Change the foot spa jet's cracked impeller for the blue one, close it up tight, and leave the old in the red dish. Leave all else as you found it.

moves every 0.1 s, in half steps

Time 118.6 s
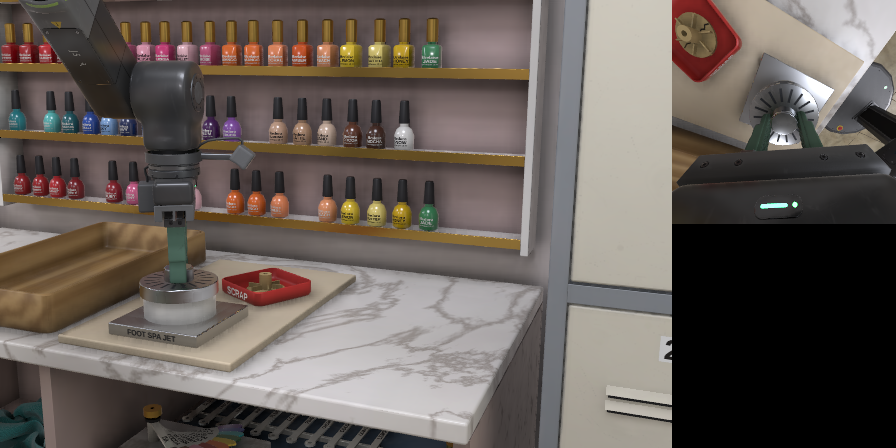C513 R450574500500600500505500400036e423449440

R499500497502610501500
R499500497500608500500
R499500497500608500500
R499498497500608500500
R499498497500608500500
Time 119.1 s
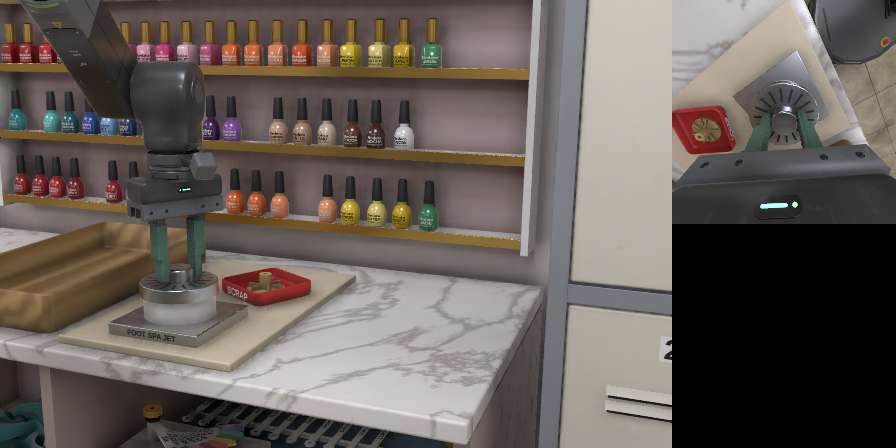C513 R450574500500600500423500436036e423449440

R499498497500600500500
R499498497500562500500
R499498497500522500500
hold
hold
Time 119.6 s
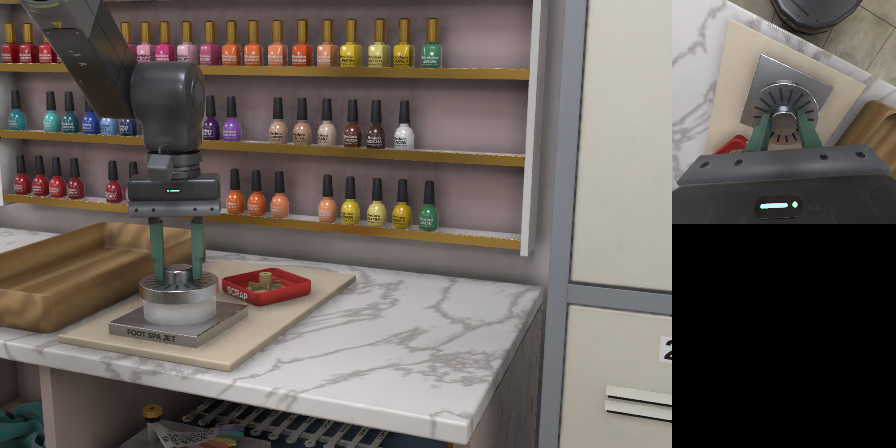C513 R449574500500600500401500490036e423449440

R499498497500500500514
hold
hold
hold
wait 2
R500498500500492500500
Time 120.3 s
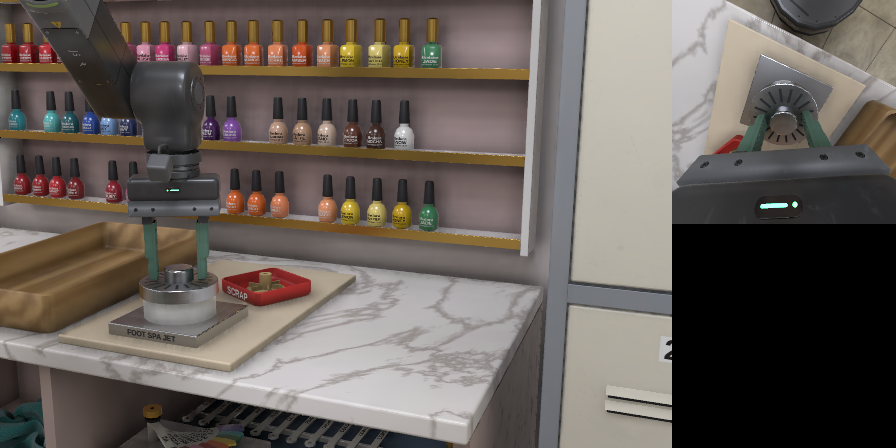C513 R449574499500600500401500490050e423449440

R500498500501456498500
R499498497501418498500
R499498497500400500500
R501500498499396502500
R501500498500396500500
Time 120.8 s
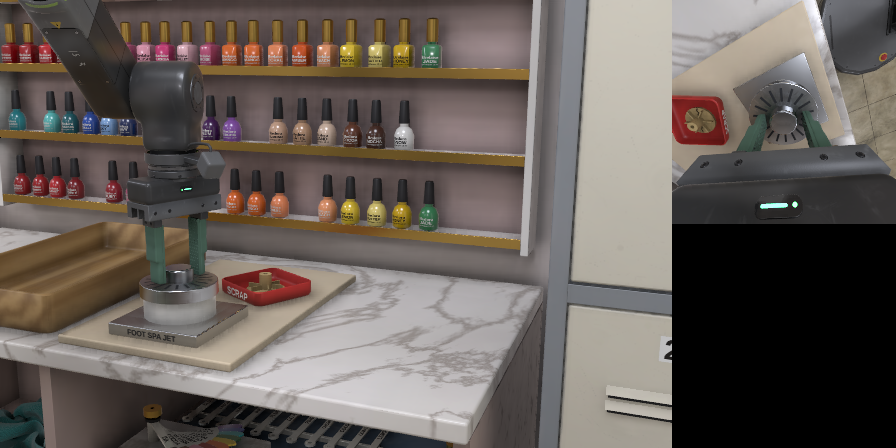C513 R449574500500600500439500420050e423449440

R499498497502398501500
R499498497500398500500
R501498498500396500500
R501498498500396500500
R499498497500396500500
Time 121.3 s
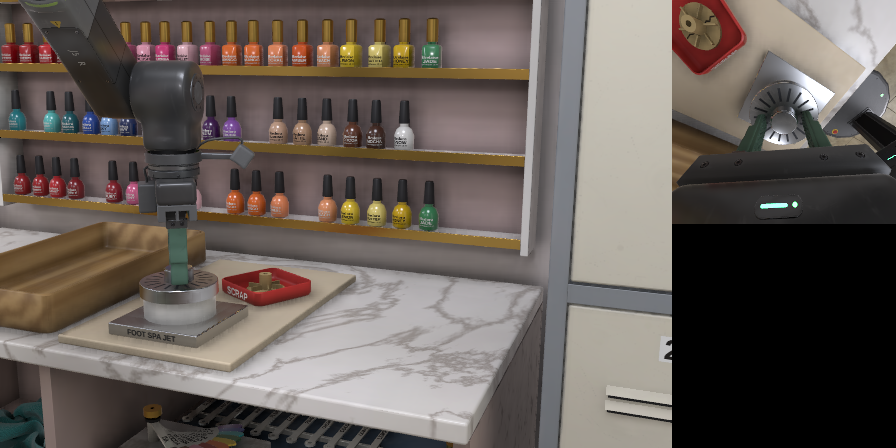C513 R449574500500600500532500405050e423449440

R499500497500396500500
R499498497500396500500
R501498498500398500500
R501498498500398500500
R499500497500396500500
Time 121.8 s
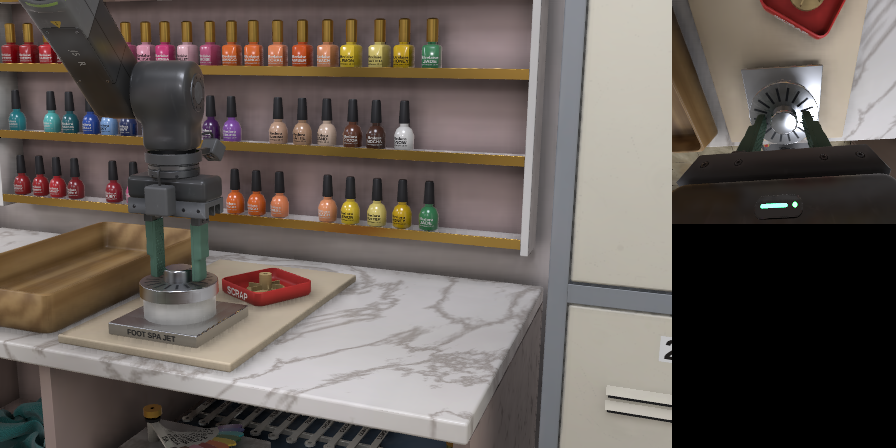C513 R449574500500600500597500474050e423449440

R499500497500396500500
R499498497500396500500
R501498498500396500500
R501498498500396500500
R501498498500398500500
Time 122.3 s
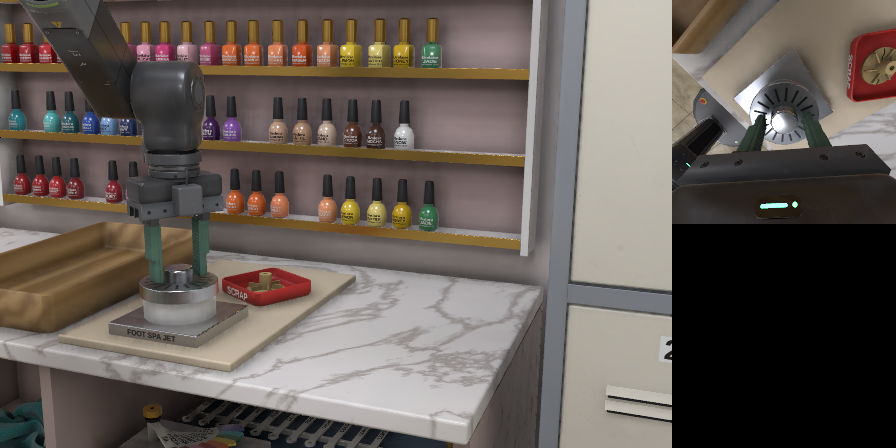C513 R449574500500600500575500567050e423449440

R499498497500398500500
R499498497500404500500
R499498497500440500500
R500498500502478501500
hold
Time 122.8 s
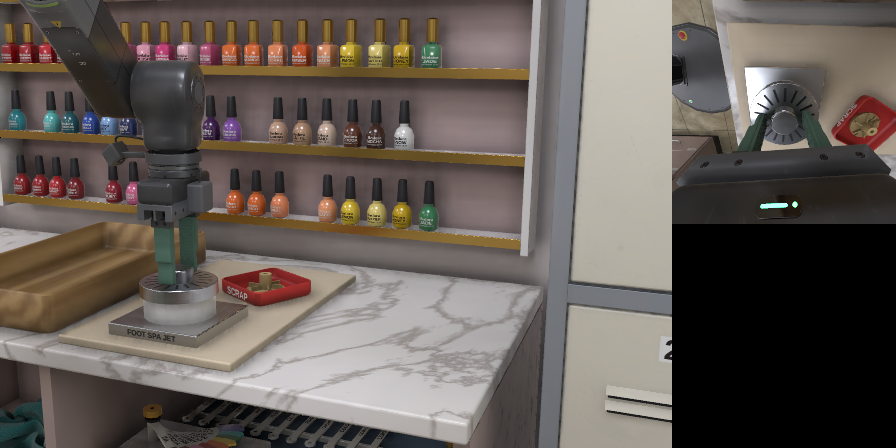C513 R449574500499600500527500596050e423449440

R499500497501502498460
R499500497501502498460
R499498497500500500460
hold
R501498498500500500460
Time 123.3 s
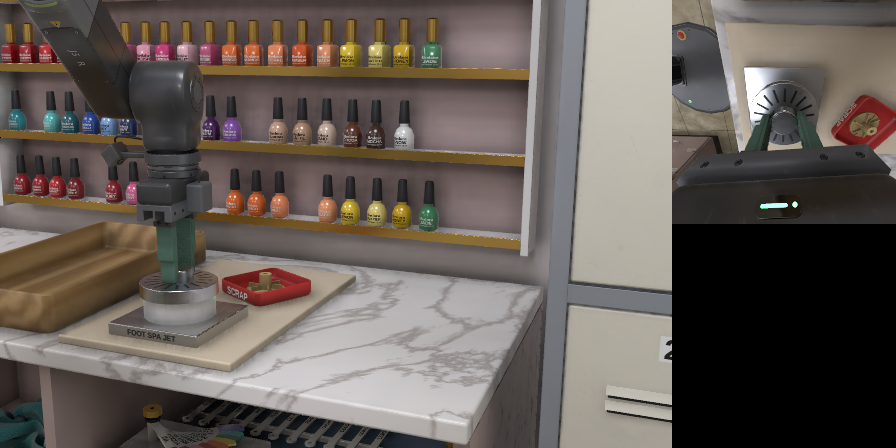C513 R449574500500600500528500596036e423449440

hold
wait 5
R499498497500544500500
R499500497500586500500
R500500496500600500500
R500500496500602500500
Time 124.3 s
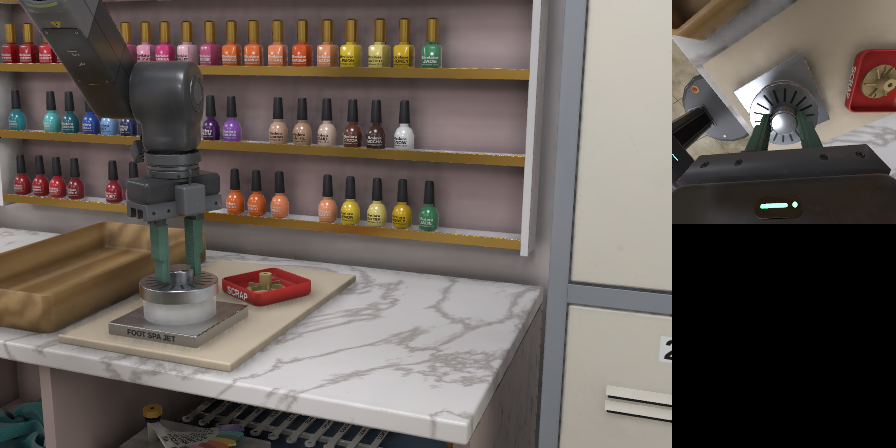C513 R449574500500600500578500563036e423449440

R500500496500604500500
R500500496500604500500
R500500496500602500500
R500500496500602500500
R500500496500602500500
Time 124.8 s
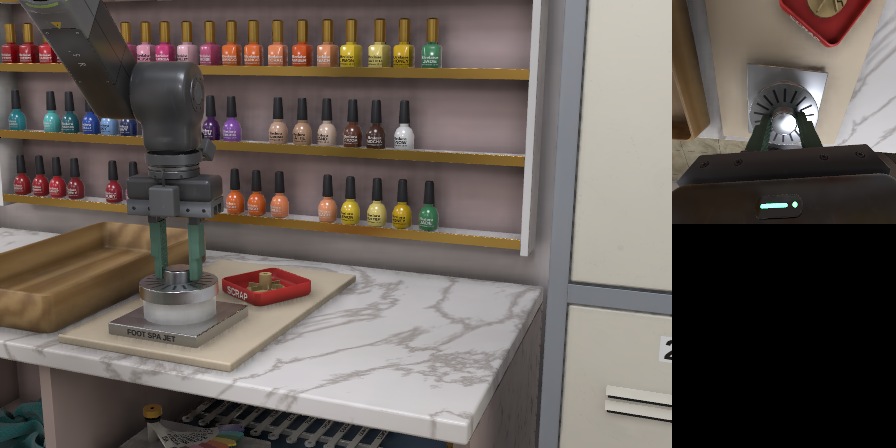C513 R449574500500600500596500471036e423449440

R499500497500602500500
R499500497500602500500
R497500496500602500500
R497500496500602500500
R497500496500604500500
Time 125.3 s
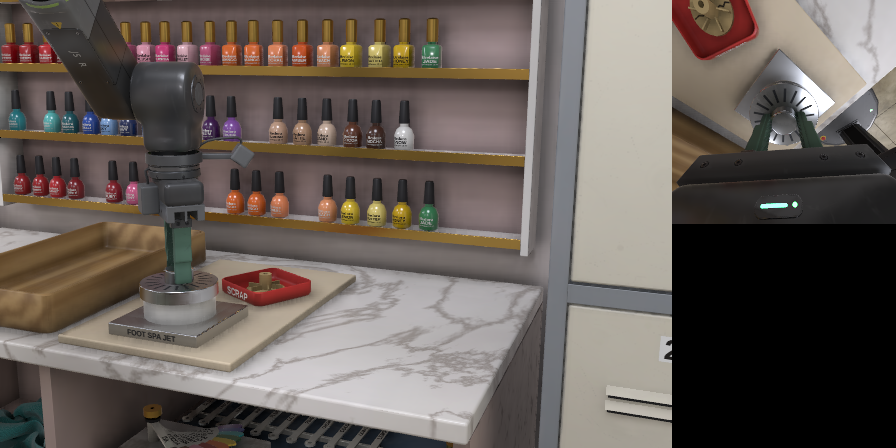C513 R450574500500600500530500405036e423449440

R497500496500604500500
R499500497500602500500
R499500497500602500500
R499500497500602500500
R499500497500602500500
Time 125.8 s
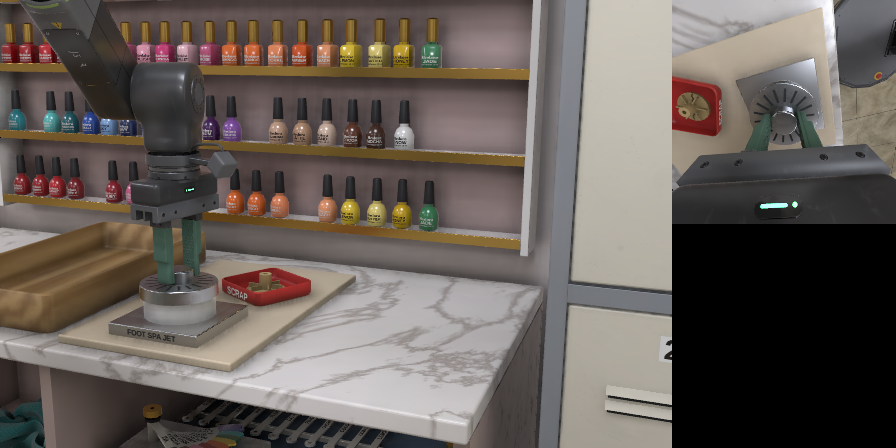C513 R450575500500600500439500421036e423450441

R498500499500596500500
R498500499500562500500
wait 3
R500502496500508500524
hold
hold
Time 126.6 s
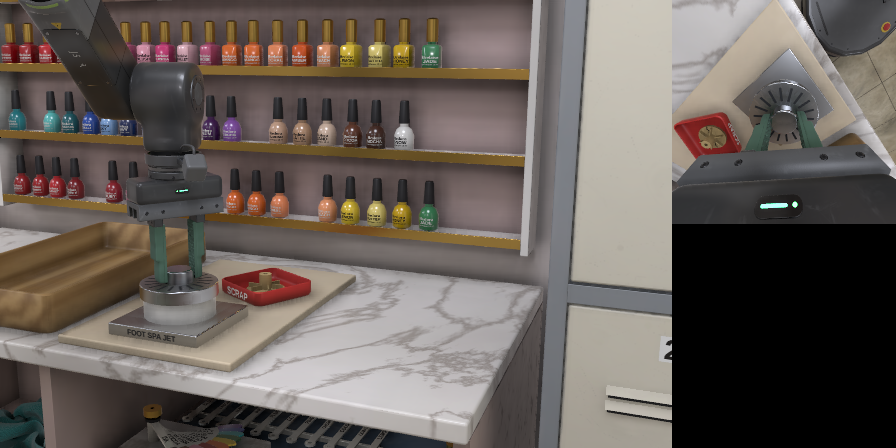C513 R449575500500600500416500446036e423450441

hold
hold
hold
R500482500502502501519
R498456499
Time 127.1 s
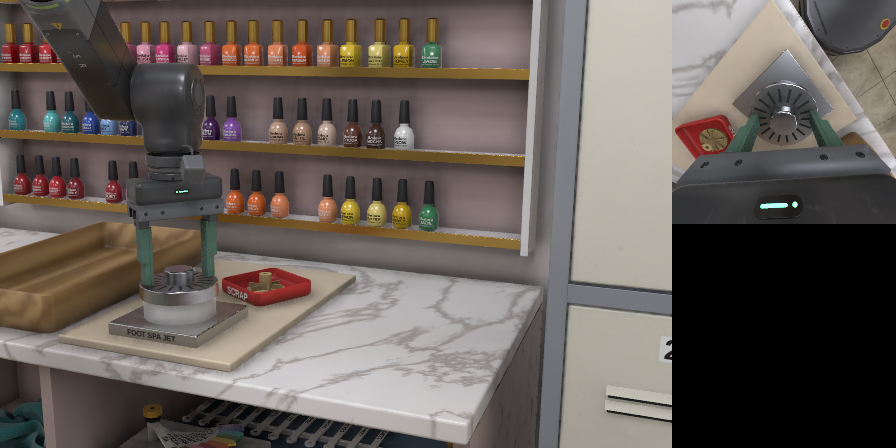C513 R449574500500600500414500449079e423449440

R497434489501500498521
R493422476
R488424456500500500508
R482434437
R480450434500500500503
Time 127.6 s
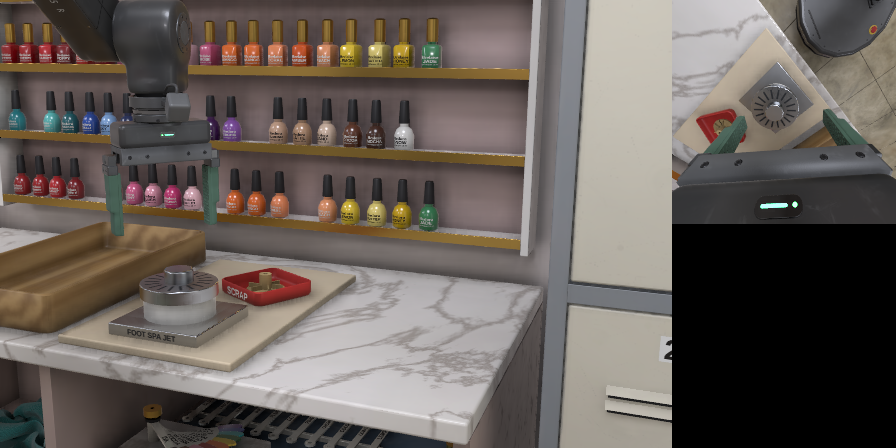C513 R447555491500600501414500449107e420441422

R483464445
R490478465
R495490484
hold
hold
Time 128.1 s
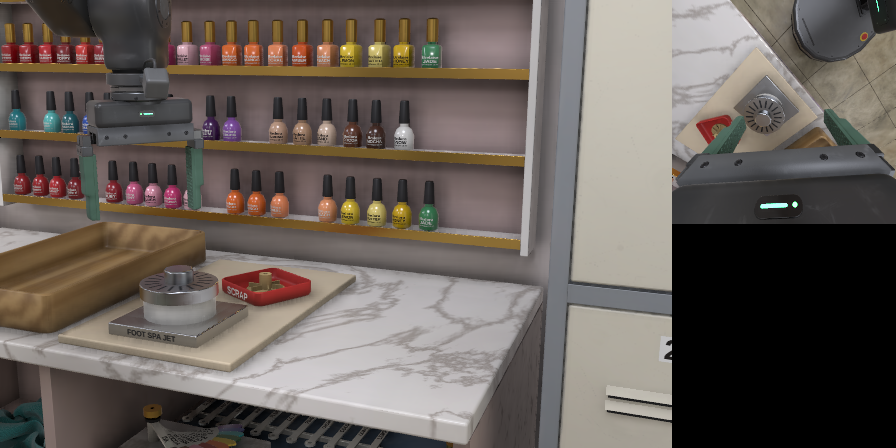C513 R444550483500600501414501449110e418437411

hold
R501500498
hold
R503502499
hold
R500500500
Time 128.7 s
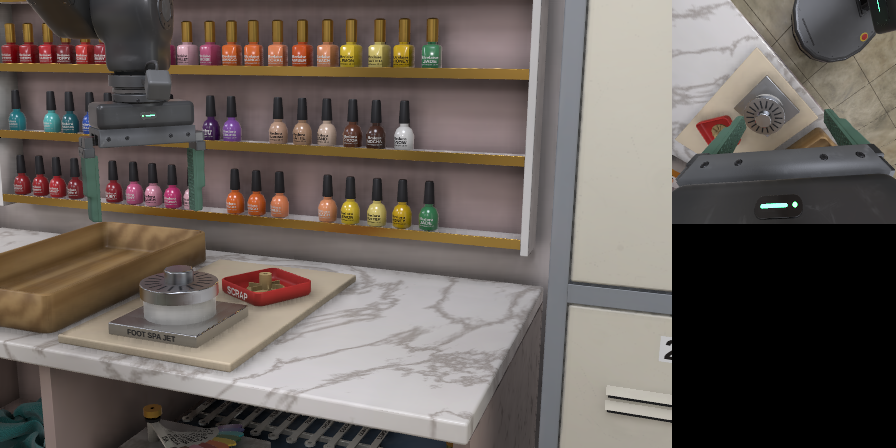C513 R444550483500600500414500449110e418438412

hold
hold
hold
hold
hold
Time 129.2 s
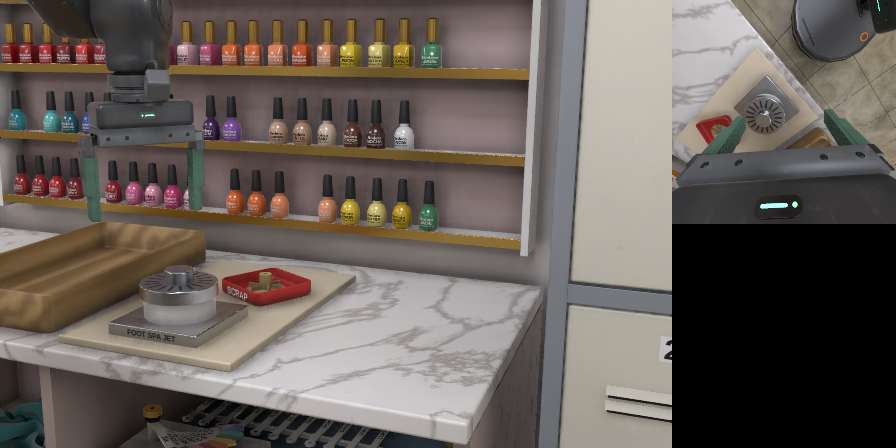C513 R444550483500600500414500449110e418438412

hold
hold
hold
hold
hold
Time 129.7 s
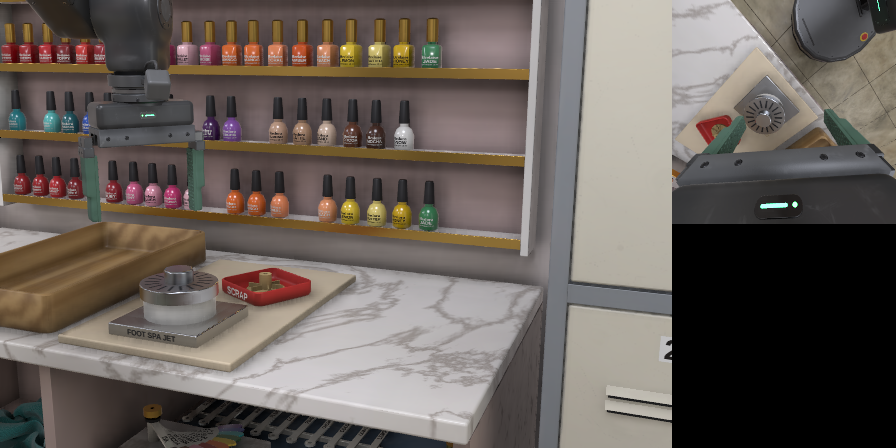C513 R444550483500600500414500449110e418438412

done
